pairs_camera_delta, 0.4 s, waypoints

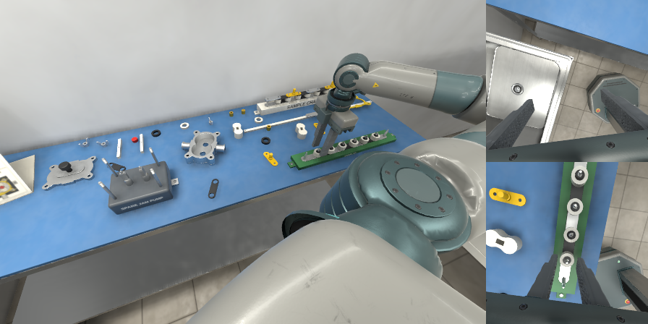R 264 -49 671, 0 65 76, 32 72 -62, 37. L -618 240 91, 0 65 76, 72 -53 45, 128. Base. Head -44 49. Camera 533, 0 -65 -76

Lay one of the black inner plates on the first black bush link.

R: position x=-142 y=-30 z=-48 rotation rx=+0.1 ry=+4.8 rz=+5.8 | L: position x=+0 y=+0 z=+0 rotation rx=+0.1 ry=+0.1 rz=-0.1 | base forward=+0 left=+0 turn_left=+0.0 | head pan=+0.1 tilt=+0.0
